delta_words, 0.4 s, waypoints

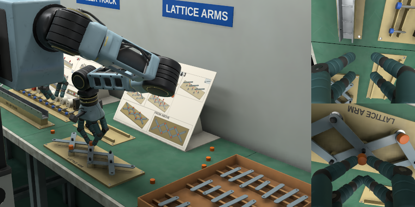R -200 591 1373, 7 99 12, -83 -1 56, 11, tips 19 -15 130, 19 12 131, -19 6 130, -19 -6 130. L -394 531 1665, 11 99 -9, 68 0 73, 23, tips 19 20 131, 19 -20 131, -19 -20 132, -19 20 131. Base. Camera 662, 0 32 95, 100 -1 0

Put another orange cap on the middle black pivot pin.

R left 2 down 1 near 2 tipaway 0 close 11t500508497i500486495m500489495r500510495 L right 0 close 1t500500500i500499500m500499500r500501500 B500500500
